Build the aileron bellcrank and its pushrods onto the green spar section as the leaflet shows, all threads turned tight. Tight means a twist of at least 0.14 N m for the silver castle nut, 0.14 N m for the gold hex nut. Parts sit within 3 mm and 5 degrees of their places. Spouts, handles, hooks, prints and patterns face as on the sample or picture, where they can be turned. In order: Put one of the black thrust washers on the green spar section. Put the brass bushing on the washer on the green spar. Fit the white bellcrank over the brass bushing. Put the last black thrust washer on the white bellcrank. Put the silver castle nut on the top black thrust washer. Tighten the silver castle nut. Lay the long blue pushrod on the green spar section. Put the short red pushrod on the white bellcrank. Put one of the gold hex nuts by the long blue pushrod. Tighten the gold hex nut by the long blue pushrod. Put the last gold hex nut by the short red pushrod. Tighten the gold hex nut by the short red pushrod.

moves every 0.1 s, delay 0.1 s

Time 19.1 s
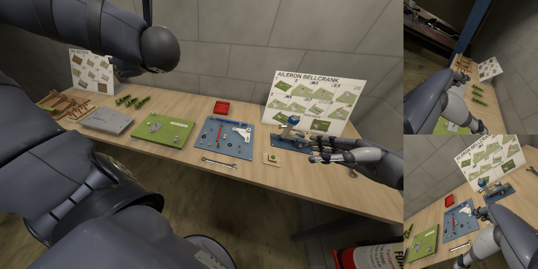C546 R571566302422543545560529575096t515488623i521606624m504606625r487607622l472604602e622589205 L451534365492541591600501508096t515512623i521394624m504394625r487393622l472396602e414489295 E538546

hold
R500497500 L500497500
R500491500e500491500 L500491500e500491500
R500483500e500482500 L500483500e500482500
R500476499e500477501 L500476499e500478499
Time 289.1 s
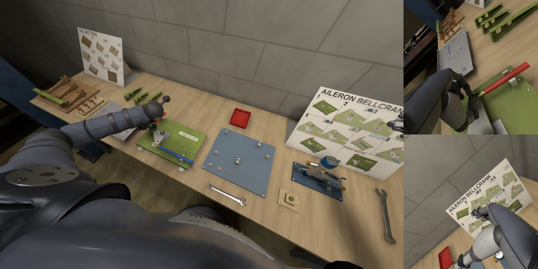C556 R622563304450543575587529540096t515488623i521606624m504606625r487607622l472604602e624590198 L433642356500600500590500456002t518466606i519442607m507456570r490459563l479461557e390586299 E517556

Lm500500497r500500497
Li501510495m500500497l500500498
L500501500500509500500t501488494i502512493m500500497r499500497l500500498
L499501500500521500500t502487493i503514492m500499498r499499498l500499499
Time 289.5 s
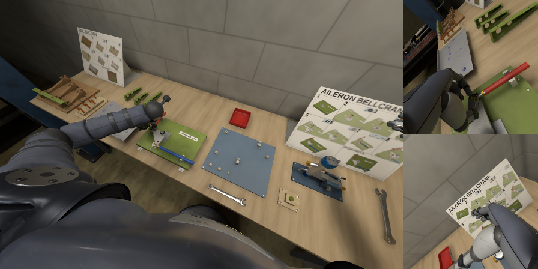C556 R622563304450543575587529540096t515488623i521606624m504606625r487607622l472604602e624590197 L433642357500600500589500454002t518466606i518443608m507456566r491459560l479461554e389585298 E517556

L499501500500534500500t501486493l500499499
L499501501500544500500t501485492i503515491
L500501501500548500500r500499499l500499500
L500501500500549500500t502484491i503516490
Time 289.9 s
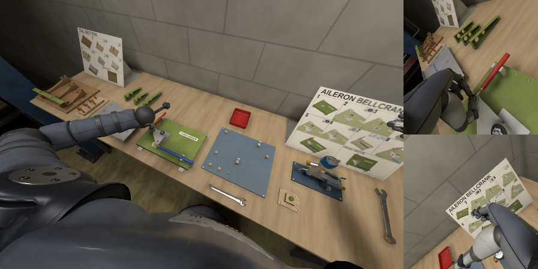C556 R622563304450543575587529540096t515488623i521606624m504606625r487607622l472604602e624590198 L432642357500600500553500415002t517466607i519443608m507455565r490459558l479459553e378573291 E517556

L500501500500550500500
L500501500500550500500t502483490i503517489l500500499
L501501500500543500500
L501501499500534499500t502482489m500500499r500499499
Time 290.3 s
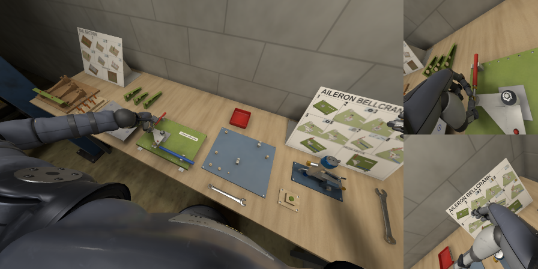C556 R622563304450543575587529540096t515488623i521606624m504606625r487607622l472604602e624590198 L433642357499600500484499401002t518466607i519443608m507455565r490458558l478459552e373560285 E517556

L500501499500529499500i504518488
L500501500500528500500t502481488i504519487
L500501500500526500500
L500501500500525500500
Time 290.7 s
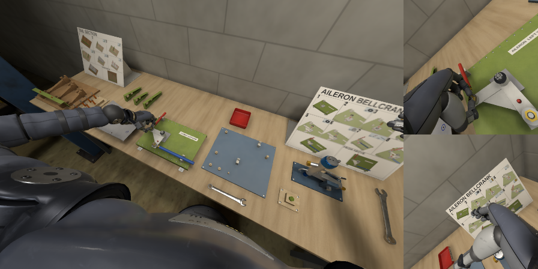C556 R622563304450543575587529540096t515488623i521606624m504606625r487607622l472604602e624590198 L433642357500600499444499417002t517466607i519443608m507455564r490457557l478459552e372558284 E517556

L500501500500525500500
L500501500500527500500t503480488m500500499r500500499l500499499
L500501500501531500500
L501501500501534500500
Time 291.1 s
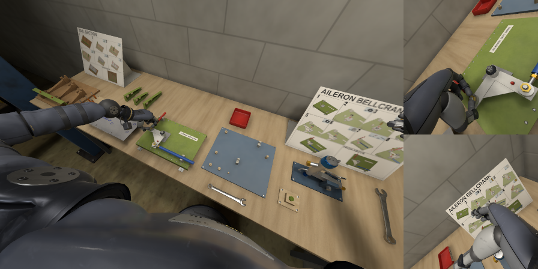C556 R622563304450543575587529540096t515488623i521606624m504606625r487607622l472604602e624590198 L433642357500600499417499445002t518466607i519443608m507455564r490457557l478458551e373561286 E517556

L501500500500535500500e510515515
L501501500499533500500
L501501500500529500500
L501500500500523500500
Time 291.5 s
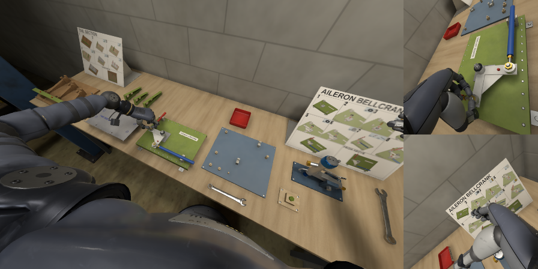C556 R622563304450543575587529540096t515488623i521606624m504606625r487607622l472604602e624590197 L433642357500600500400500490002t518466607i519443608m507455563r490457556l478458551e378568292 E517556

L500500500500518500500
L500501500500516500500
L500501499500516500500
L500501499500516500500
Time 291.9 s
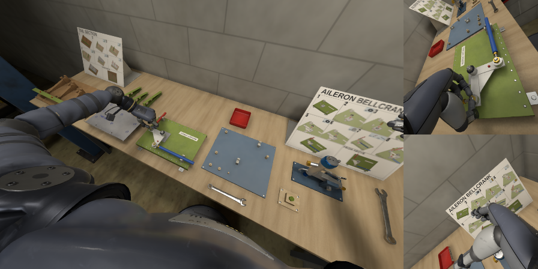C556 R622563304450543575587529540096t515488623i521606624m504606625r487607622l472604602e624590198 L434642357500600500402500517002t519466607i519443608m507455563r490457556l478458551e382572297 E517556

L500501499500516501500
L500501499500516501500
L500501499500516500500
L500501499499516500500
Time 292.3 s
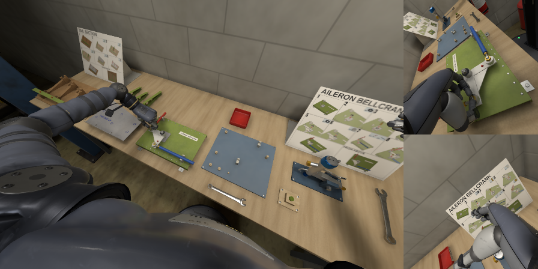C556 R622563304450543575587529540096t515488623i521606624m504606625r487607622l472604602e624590197 L434642357500600500408500540002t520467607i518443609m507455563r490457556l478458551e385574301 E517556

L500501499499514500500
hold
L499501499
Lt499480487i504520485
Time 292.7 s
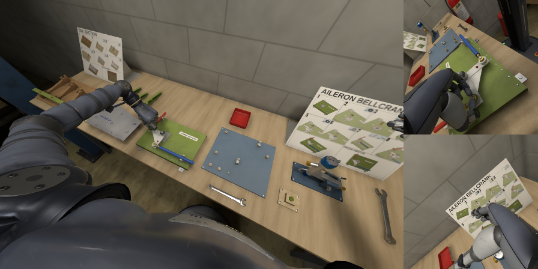C556 R622563304450543575587529540096t515488623i521606624m504606625r487607622l472604602e624590197 L434642357500600499415501553003t520467607i518443609m507455563r490457556l478458551e388575303 E517556

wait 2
Lt499488494i502512493
Lt500499500i500501500
Lt500501500i500499500
Lt500503500i500497500
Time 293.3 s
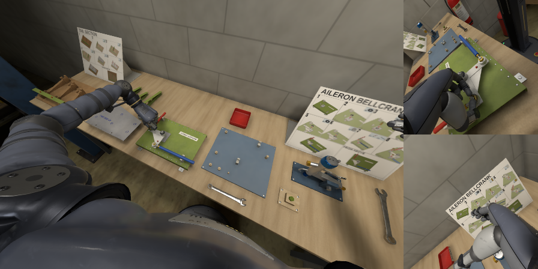C556 R622563304450543575587529540096t515488623i521606624m504606625r487607622l472604602e624590198 L434642357500600499415501553003t520467607i518443609m507455563r490457556l478458551e388575303 E517556

Lt501505501i500496500
L500500500501500500500t499507500i499491500m500501502r500501502l500501501
Lt498504499i499492499m500501506l500501503
Li499495499r500502506l500501504
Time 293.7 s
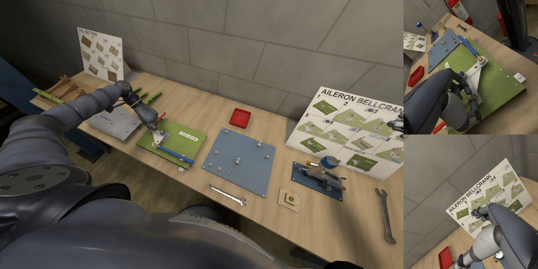C556 R622563304450543575587529540096t515488623i521606624m504606625r487607622l472604602e624590197 L434642357500600500415500553012t520473607i518436609m507456564r490458557l478458551e388575303 E517556

Lt498499499m500500506r500501504l501503504
Lm499500506l501502505
Lr500500502l501500503
Lr500500502l500499503
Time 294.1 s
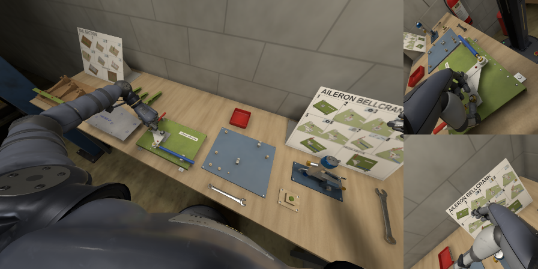C556 R622563304450543575587529540096t515488623i521606624m504606625r487607622l472604602e624590198 L434642357500600500415500553013t518473606i517433608m506457572r490459562l478461557e388575303 E517556

L500498500m500500501r500500502l500500502
L500493500r500500502
L501488502r500500502
L503484505e501493505
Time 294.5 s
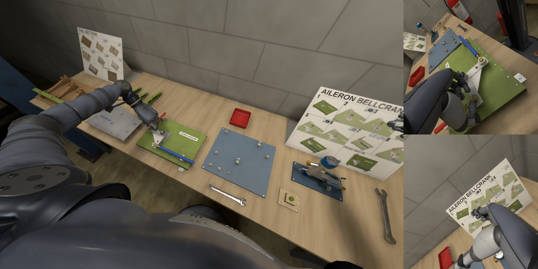C556 R622563304450543575587529540096t515488623i521606624m504606625r487607622l472604602e624590198 L434640357500600500415500553013t518473606i517433608m506457574r490459564l478461559e387574303 E517556

L507485510r500500502
L510490516l501500500
L511496518
L510498514
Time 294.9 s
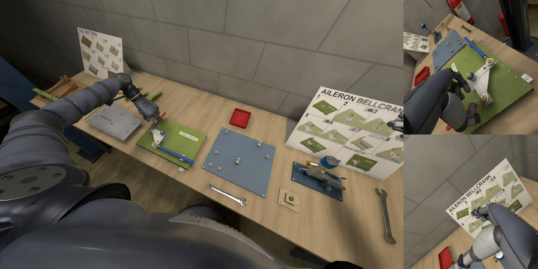C556 R622563304450543575587529540096t515488623i521606624m504606625r487607622l472604602e624590198 L437635362500600500415500553013t518473606i517433608m506457574r490459566l479461559e392574308 E517556

L506499509
hold
hold
hold
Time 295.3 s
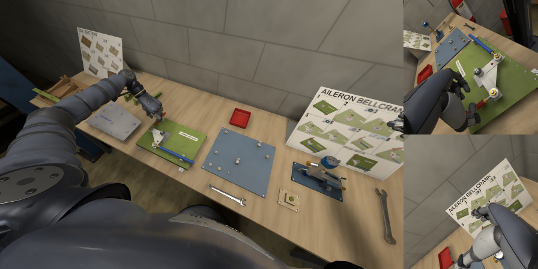C556 R622563304450543575587529540096t515488623i521606624m504606625r487607622l472604602e624590198 L439635366500600500415500553013t518473606i517433608m506457574r490459566l479461559e394575310 E517556

hold
L500497500500498499500t499508502i499493500
L500493500500495497500
L498489499501492495500t499507501
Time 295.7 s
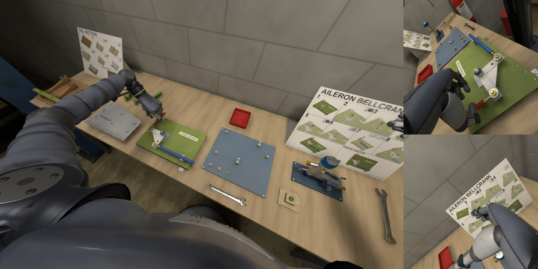C556 R622563304450543575587529540096t515488623i521606624m504606625r487607622l472604602e624590197 L439634365501600500414501552018t517476607i517430608m506457574r490459566l479461559e392574309 E517556

L497486497502489493500t500502499
L497483496503486492500t500501499
L496481495503485491500
L495481493503485490500
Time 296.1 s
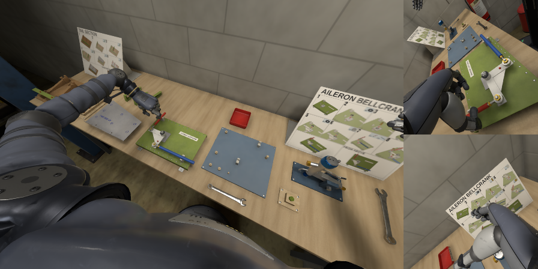C556 R622563304450543575587529540096t515488623i521606624m504606625r487607622l472604602e624590197 L439627365511599505407509536024t517481607i516426608m506457574r490459566l479461559e384571301 E517556

L495482491504485490500
L495483489505484491500
L494484488505484492500
L493485487506485492500
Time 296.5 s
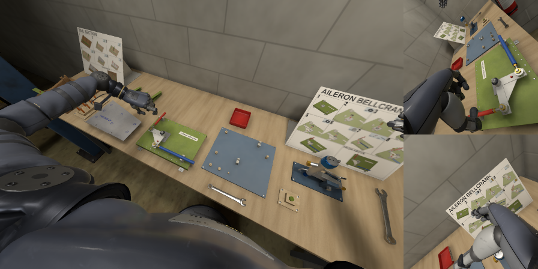C556 R622563304450543575587529540096t515488623i521606624m504606625r487607622l472604602e624590197 L437619361522596515403520514025t517481607i516426608m506457574r490459566l479461559e374561288 E517556

L493487486507485491500
L493488485507485492500
L493489485506485493500
L494491488505488495500e494479475
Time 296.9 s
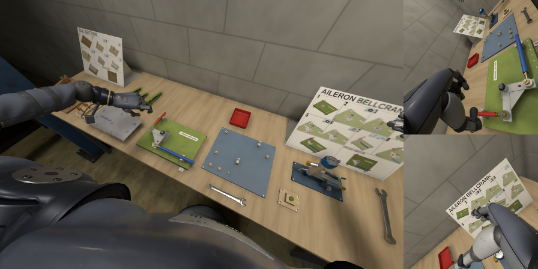C556 R622563304450543575587529540096t515488623i521606624m504606625r487607622l472604602e624590198 L434614355528591530405531495025t517481607i516426608m506457574r490459566l479461559e369542276 E517556

L495494492504492497500e494498477
L497495494504494497500e495508481
L497497494503494498500e495506480
L498496493503494497500e496506481
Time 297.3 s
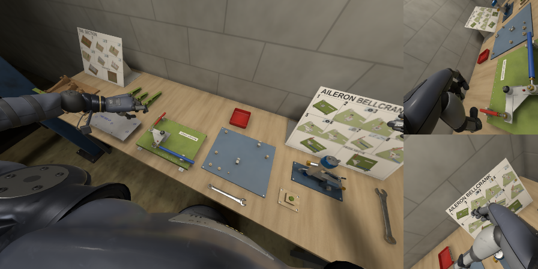C556 R622563304450543575587529540096t515488623i521606624m504606625r487607622l472604602e624590197 L432611352528588539408536485025t517481607i516426608m506457574r490459566l479461559e367543267 E517556

L497494491504492497500e496506475
L496493489505490497500e496508469
L496494490505491497500e498509473
L497495493504494497500e499505479
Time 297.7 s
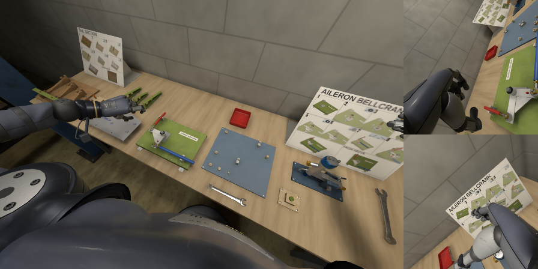C556 R622563304450543575587529540096t515488623i521606624m504606625r487607622l472604602e624590198 L430608348526584548412541476025t517481607i516426608m506457574r490459566l479461559e366546255 E517556

L499498497502497499500e500504491
hold
hold
hold
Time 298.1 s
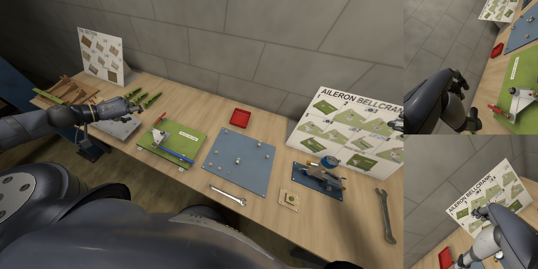C556 R622563304450543575587529540096t515488623i521606624m504606625r487607622l472604602e624590198 L430607347525582552414543474025t517481607i516426608m506457574r490459566l479461559e366547253 E517556

hold
hold
hold
hold
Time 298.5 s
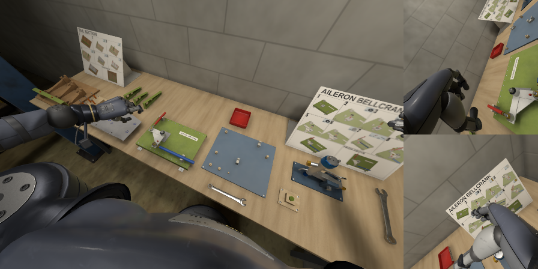C556 R622563304450543575587529540096t515488623i521606624m504606625r487607622l472604602e624590198 L430607347525582552414543474025t517481607i516426608m506457574r490459566l479461559e366547253 E517556

hold
hold
hold
hold
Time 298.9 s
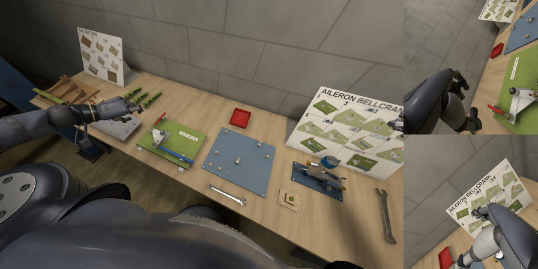C556 R622563304450543575587529540096t515488623i521606624m504606625r487607622l472604602e624590198 L430607347525582552414543474025t517481607i516426608m506457574r490459566l479461559e366547253 E517556

hold
hold
hold
hold
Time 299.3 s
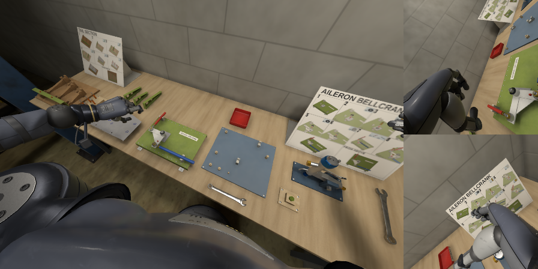C556 R622563304450543575587529540096t515488623i521606624m504606625r487607622l472604602e624590198 L430607347525582552414543474025t517481607i516426608m506457574r490459566l479461559e366547253 E517556

done
